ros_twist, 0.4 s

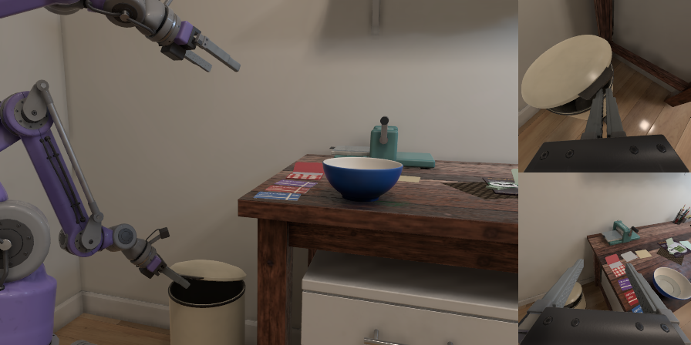R 326 -363 1016, 82 -38 -42, -43 -90 -3, 80. L 486 -176 420, 52 -50 -69, -70 -72 0, 4. Camera -520 -724 956, 94 30 -18, 31 -95 0

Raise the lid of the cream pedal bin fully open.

right_twist: {linear: {x: 0.000, y: 0.000, z: 0.000}, angular: {x: 0.00, y: 0.00, z: 0.00}}
right_gripper: {position: 0.080}
left_twist: {linear: {x: 0.106, y: -0.002, z: 0.204}, angular: {x: -0.08, y: -0.10, z: 0.17}}
left_gripper: {position: 0.007}
